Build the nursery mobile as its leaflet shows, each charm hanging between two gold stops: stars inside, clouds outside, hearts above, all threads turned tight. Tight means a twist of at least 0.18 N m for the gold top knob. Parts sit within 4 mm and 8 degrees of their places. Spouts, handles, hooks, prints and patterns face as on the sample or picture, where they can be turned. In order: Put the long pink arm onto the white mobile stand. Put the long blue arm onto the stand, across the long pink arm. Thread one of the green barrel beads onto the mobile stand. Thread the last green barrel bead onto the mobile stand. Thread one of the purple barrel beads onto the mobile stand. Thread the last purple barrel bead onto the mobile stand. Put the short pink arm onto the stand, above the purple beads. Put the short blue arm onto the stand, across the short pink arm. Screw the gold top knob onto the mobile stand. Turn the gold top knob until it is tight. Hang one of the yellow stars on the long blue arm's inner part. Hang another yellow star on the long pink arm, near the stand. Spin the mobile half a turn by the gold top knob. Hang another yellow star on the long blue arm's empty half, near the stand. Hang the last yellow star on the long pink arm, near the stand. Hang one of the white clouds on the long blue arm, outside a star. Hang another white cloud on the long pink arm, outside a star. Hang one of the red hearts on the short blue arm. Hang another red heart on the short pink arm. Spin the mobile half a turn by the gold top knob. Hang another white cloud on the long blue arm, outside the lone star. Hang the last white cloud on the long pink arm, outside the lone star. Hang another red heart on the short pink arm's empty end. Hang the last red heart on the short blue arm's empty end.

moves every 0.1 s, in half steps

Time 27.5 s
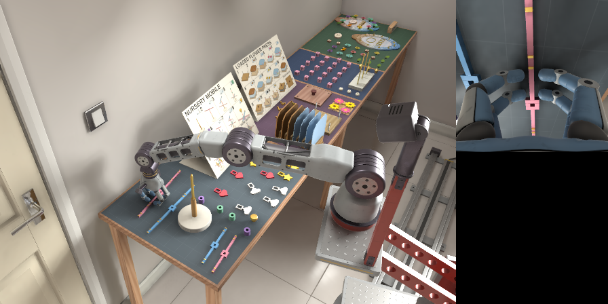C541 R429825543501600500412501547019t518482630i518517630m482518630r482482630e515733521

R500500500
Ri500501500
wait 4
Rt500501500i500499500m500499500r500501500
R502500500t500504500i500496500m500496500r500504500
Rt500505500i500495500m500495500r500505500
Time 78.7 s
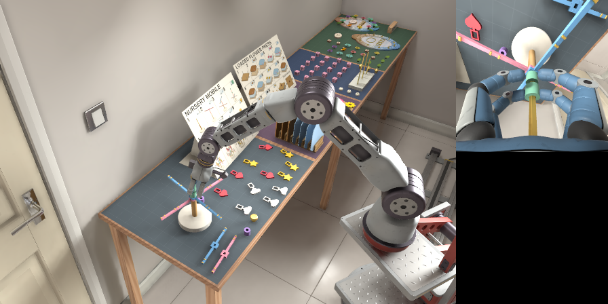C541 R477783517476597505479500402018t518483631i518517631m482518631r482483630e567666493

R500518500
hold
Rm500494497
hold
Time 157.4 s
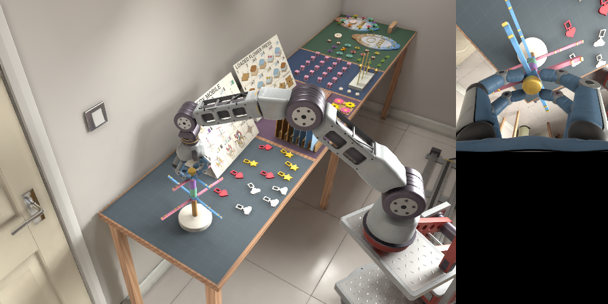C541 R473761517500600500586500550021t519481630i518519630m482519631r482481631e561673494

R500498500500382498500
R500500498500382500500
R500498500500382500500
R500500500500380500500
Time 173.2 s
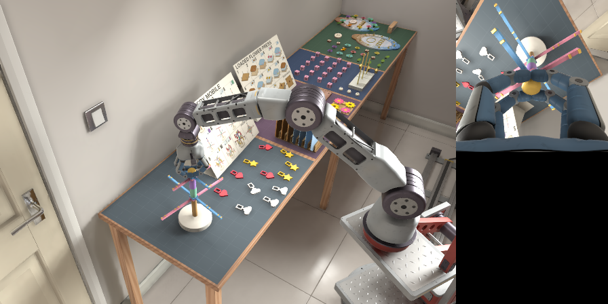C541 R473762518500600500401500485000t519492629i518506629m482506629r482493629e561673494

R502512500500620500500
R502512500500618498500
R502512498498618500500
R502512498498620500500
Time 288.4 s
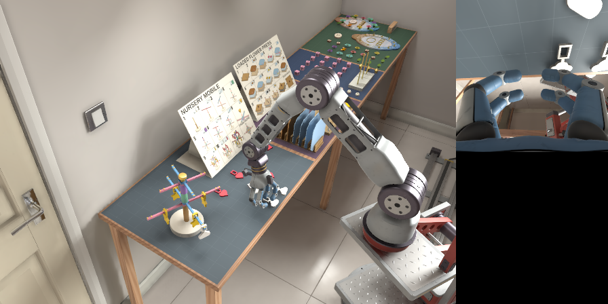C541 R544811530521595478562505578028t518478631i518522631m482522630r482478631e573670517

R525516572512488501500
R517512553510492501500
R511508531506496501500
hold
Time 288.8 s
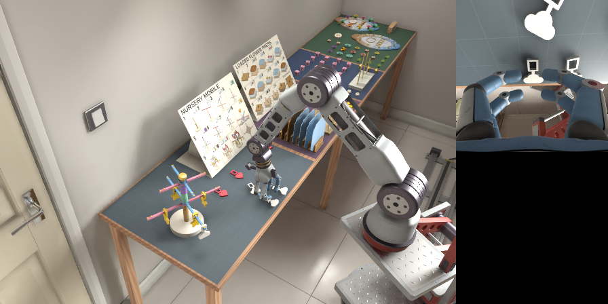C541 R548814542521597486557500582028t518478631i518522631m482522630r482478631e575672522

hold
hold
hold
hold
hold
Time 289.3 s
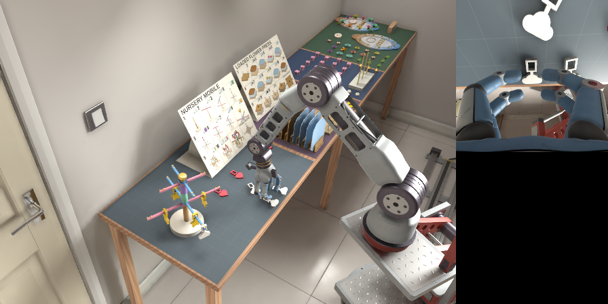C541 R548814542521597486557500582028t518478631i518522631m482522630r482478631e575672522

R504516498500498500500
R508534495500496500500
R509544493
R507538493500498500500
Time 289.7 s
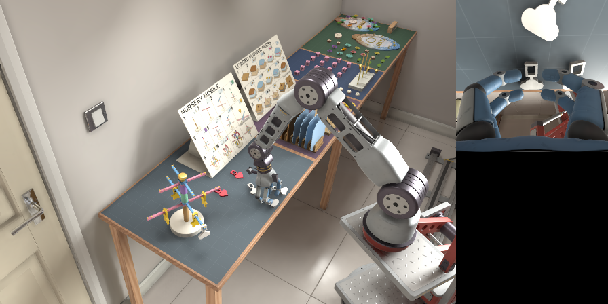C541 R550819542521597486556500583028t518478631i518522631m482522630r482478631e573675524

R504524496
hold
R500502500
hold
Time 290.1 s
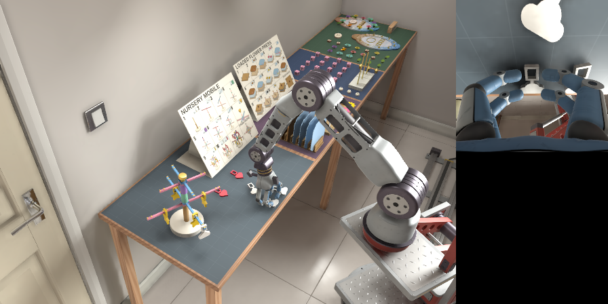C541 R550823541521597486555500583028t518478631i518522631m482522630r482478631e572677524

hold
Rt500504500i500496500m500497500r500504500
Rt500505500i500495500m500495500r500505500
Ri500495500r500505500
Rt500503500i500495500m500495500r500505500
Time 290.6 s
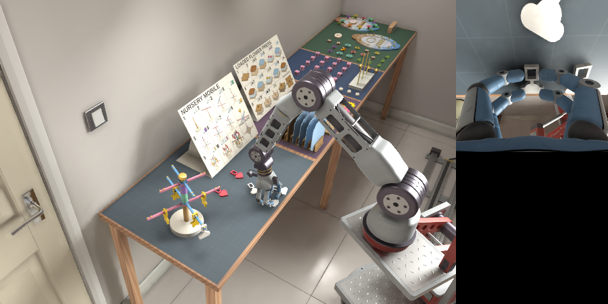C541 R550823541521597486555500583020t518482631i518518631m482518630r482482631e572677524

Rt500502500i500495500m500495500r500505500
Rt500503500
Rt500499499i500498498m500499499r500502499
R500500500t500501498i500495497m500497498r500503498
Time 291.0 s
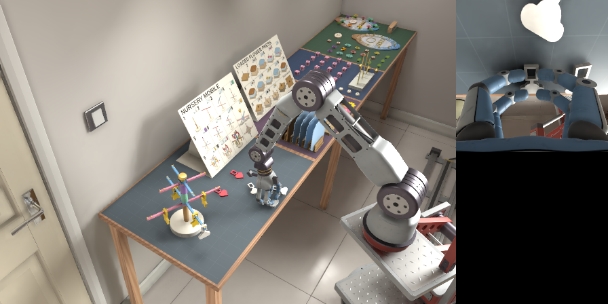C541 R550823541521597486555500583016t518483631i518516631m482514630r482486631e572677524

R496488502
R490466505498498500500t500504499i500495499m500496499r500504498
R472450504489490509500m500497499
R446448503476478522500i500495498r500503499
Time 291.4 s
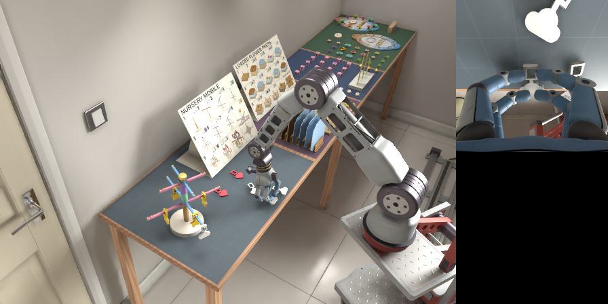C541 R549818542521597486554501584015t518483630i518514630m482511629r482489629e574674523

R432458498465468535500t500505498i500494497m500498500
R427466492460462546500
R430472486461460554500
R434478482463460562500
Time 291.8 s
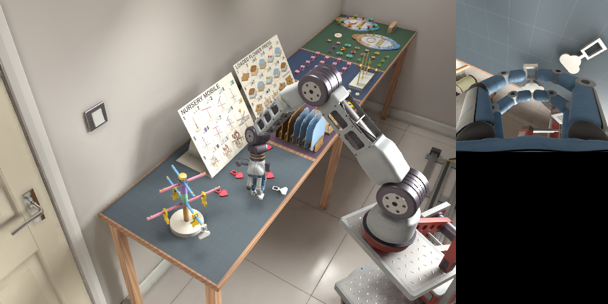C541 R533809539498592462525537589015t518484631i518515631m482509628r482491628e577674528

R440480483468462567500
R443478491474466573500
R444476497483472578500
R446476503491478583500
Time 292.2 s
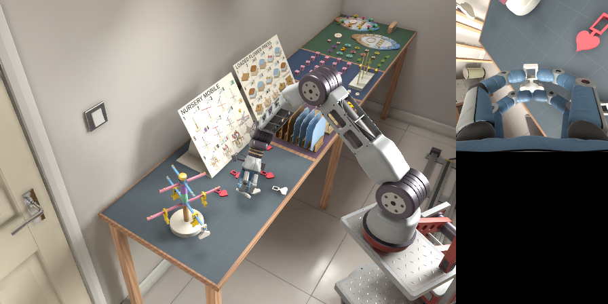C541 R520804536469575442480554582015t518484631i518515631m482508628r482492628e579679535

R452476506498484587500
R459480510504490586500
R469486509509496583500
R482492502513502577500
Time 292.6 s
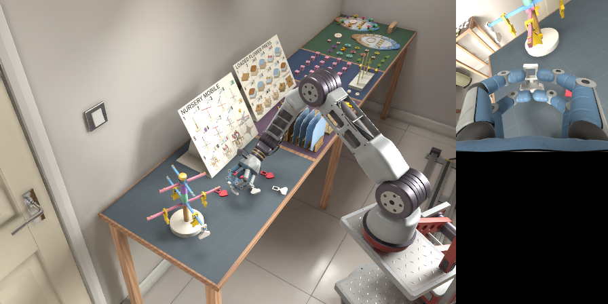C541 R510799538437548439447531579015t518484631i518515631m482508628r482492628e581685542

R488496497514508565500
R485498493513510553500
R479500490511508535500
R475500486506504518500
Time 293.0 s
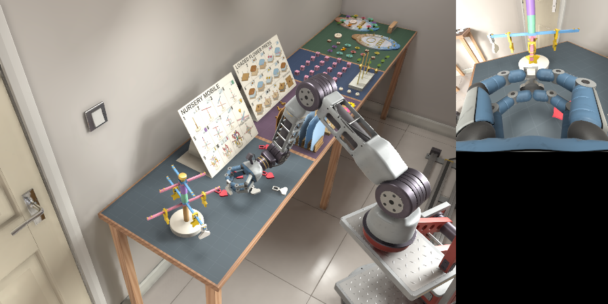C541 R506798537419526447446503584015t518484631i518515631m482508628r482492628e579692545

R477500486
R487500491
R496500498500502500500
R500500500
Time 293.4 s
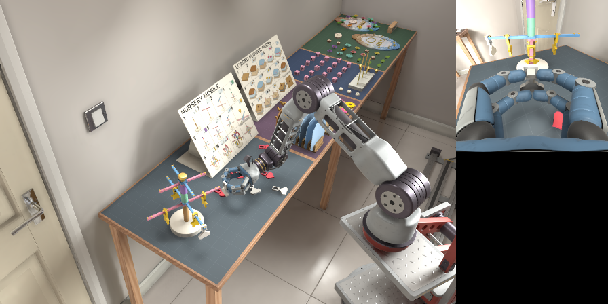C541 R503798535418524448446501584015t518484631i518515631m482508628r482492628e577693544

hold
hold
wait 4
R493500495502500498500
R485500489504500496500
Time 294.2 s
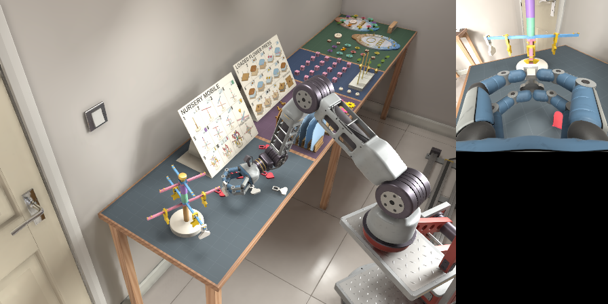C541 R503798535418524448447501585015t518484631i518515631m482508628r482492628e577693544

R474498484
R470500483
R473500484
R481502488
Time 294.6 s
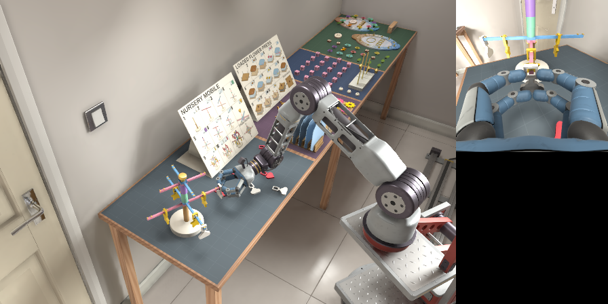C541 R498798532419527448446501584015t518484631i518515631m482508628r482492628e574692540

R491504495
R498508498
R500508500
R500506500
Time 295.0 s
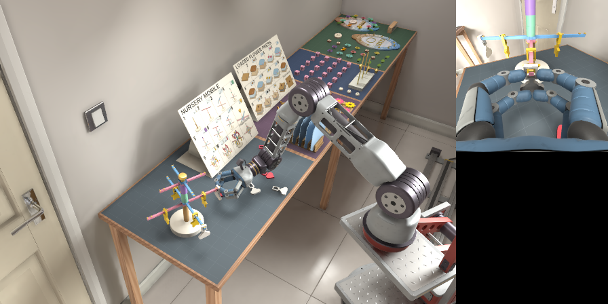C541 R497799531419527448447501585015t518484631i518515631m482508628r482492628e573693540

R500504500
hold
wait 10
Rt500502499i500497499
Rt500501500i500499500
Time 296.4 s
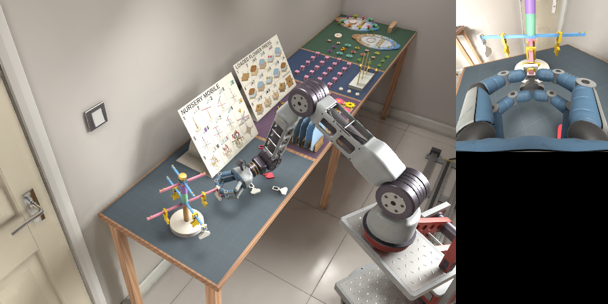C541 R497799531419527448447501585015t518484631i518515631m482508628r482492628e572694540

Rt500499500i500501500m500501500r500499500
hold
Rt500498500i500502500m500502500r500498500
Rt500496500i500504500m500508501r500493501
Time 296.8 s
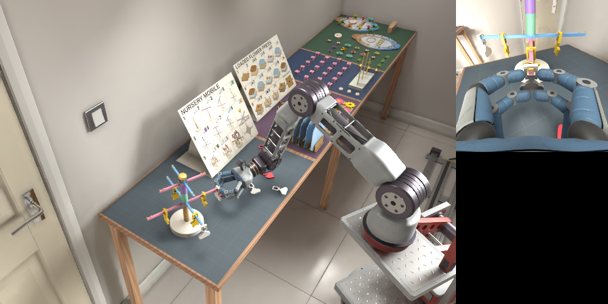C541 R497799531419527448447501585018t518482631i518516631m482510628r482490628e572694540

Rt500494500i500507500m500512502r500489502
Rr500489502
Rt500498500m500507501
Rr500496501
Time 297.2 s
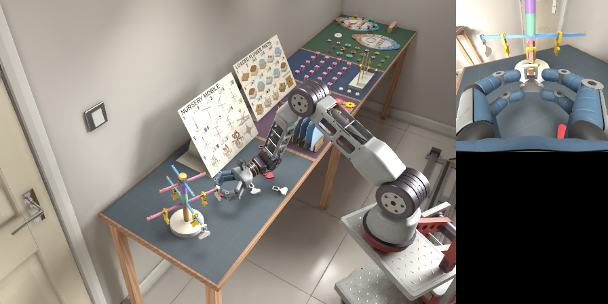C541 R497799531419527448447501585029t518477631i518522631m482521630r482479630e572694540

hold
hold
R509498505
R528496518
R541492528495496494500
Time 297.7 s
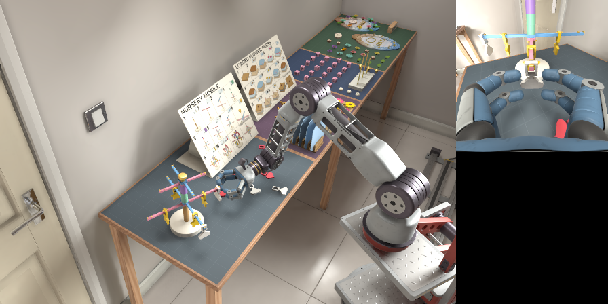C541 R500799533419527448447501585029t518477631i518522631m482522630r482478630e574693541

R541492536484490479500
R529498536477484462500
R515512531473482444500
R500522522478484432500
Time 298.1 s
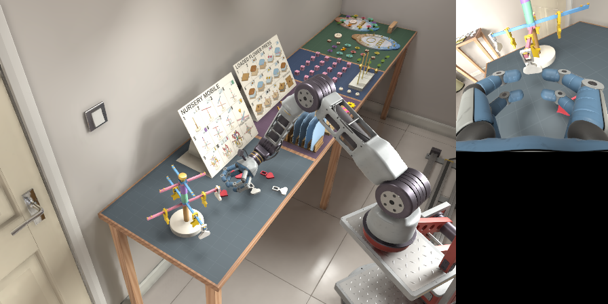C541 R505799539431536437442525577029t518477631i518522631m482522630r482478630e578692545

R493530515483488425500
R491530513491496422500
R487532515501504420500
R484528522511512419500
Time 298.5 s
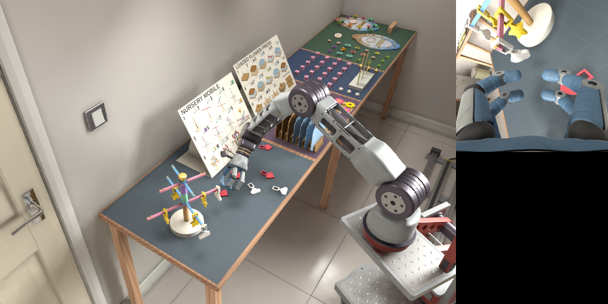C541 R504807542465564432466559573029t518477631i518522631m482522630r482478630e573695542

R480526526519518422500
R479520532528526427500
R475516534534532433500
R473514535538538436500
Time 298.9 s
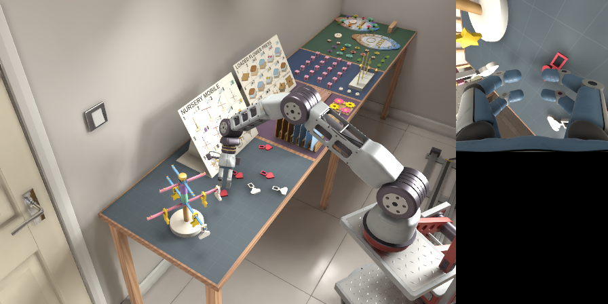C541 R501812549492587451510549586029t518477631i518522631m482522630r482478630e566698535

R472512529543542440500
R478510520544542448500
R485510511542538456500
R490510505535530467500
